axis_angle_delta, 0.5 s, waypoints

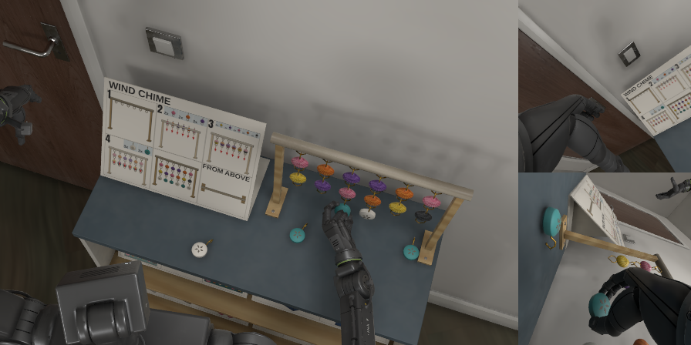R 535 -365 866, 93 -21 -29, 33 83 45, 33, tips 13 16 104, 20 62 105, 5 62 105, -9 36 47, -18 35 43. L 477 308 1237, 0 0 -100, -100 0 0, 81, tips 13 10 103, 18 -89 104, 3 -90 105, -11 -90 102, -24 -88 86. Base. Camera -169 -264 2455, 44 7 -90, 15 -99 0

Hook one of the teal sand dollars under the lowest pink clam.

right position: 0.0 0.0 -0.6; rotation: 0.17 0.93 -0.32 0.1; gripper: 1.8; thumb: 0.0 1.1 -0.2; index: 0.0 -0.4 0.0; middle: 0.0 -0.6 -0.1; ring: 0.0 0.0 0.0; little: 0.1 -0.1 0.1
left position: 0.0 0.0 0.0
base: 0.0 0.0 0.0
